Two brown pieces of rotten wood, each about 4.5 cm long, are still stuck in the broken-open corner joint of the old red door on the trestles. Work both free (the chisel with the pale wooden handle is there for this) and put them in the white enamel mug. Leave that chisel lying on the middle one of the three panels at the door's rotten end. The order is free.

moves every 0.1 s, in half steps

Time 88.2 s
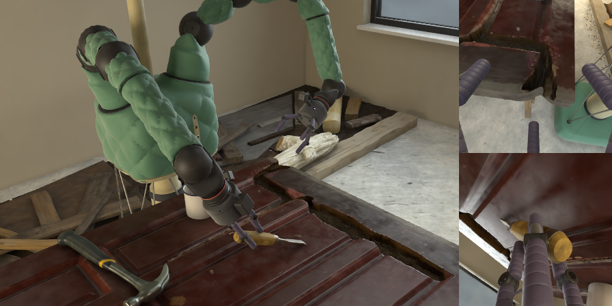C526 R500672491545587520424549457035e426581543 L534672613436546438423455546102e546565678

R496498503
hold
hold
R490518500508500488500
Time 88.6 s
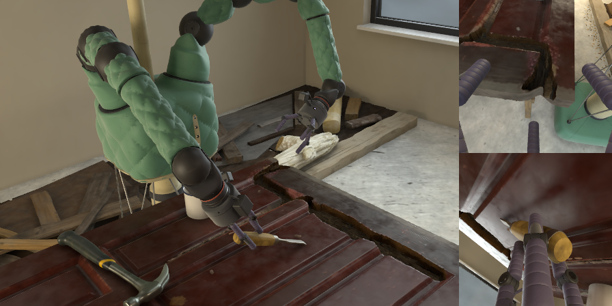C526 R500673491545587521424549458035e426581543 L535672614436546438423455546102e546565678

R483538497516502475500
R477558494524502465500
R476562492525502461500
R481556493522502465500
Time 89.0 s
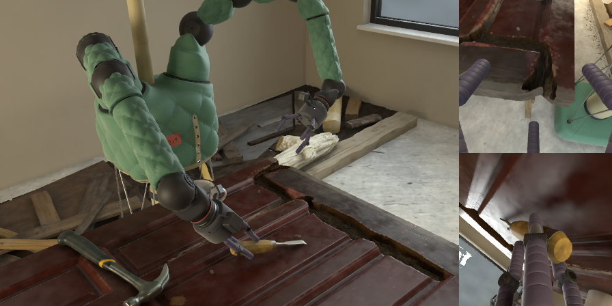C526 R497680490558576529433565465035e422594540 L535672614436546438423455546102e546565678

R485544497517502472500
R490526500509502484500
hold
hold
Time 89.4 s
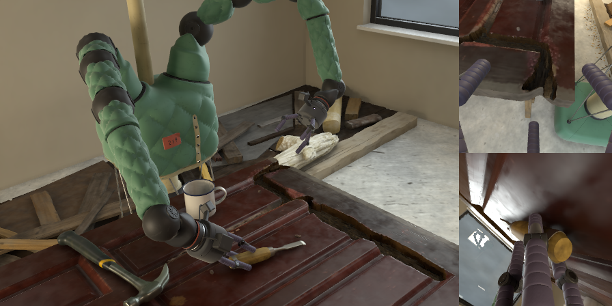C526 R496686489567566534441576471035e420608540 L534672613436546438423455546102e546565678

hold
hold
R498496502500500500513
hold
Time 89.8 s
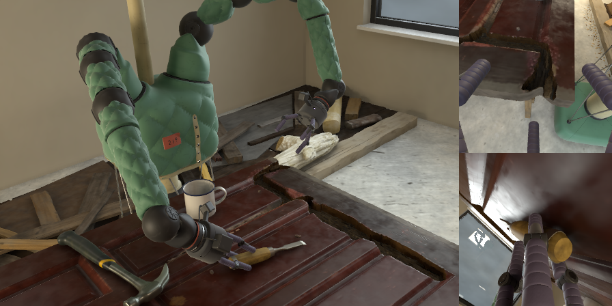C526 R496686489567565534441576471035e420608540 L535672614436546438423455546102e546565678

hold
R496496503
hold
hold
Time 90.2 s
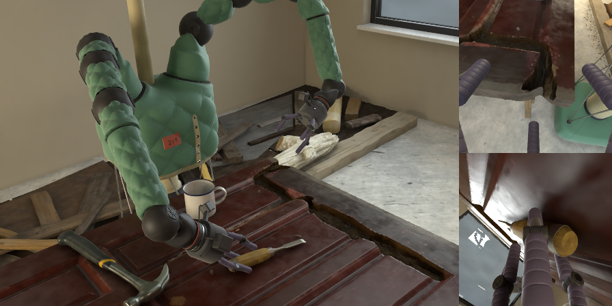C526 R496686489567565534441576471048e420608540 L535672614436546438423455546102e546565678

R492484503 L496498501502502498460
R486460501 L492498499507508493460
R468432502500500500540 L486500499512514488460
R440414507500500500540 L481502497519522480500
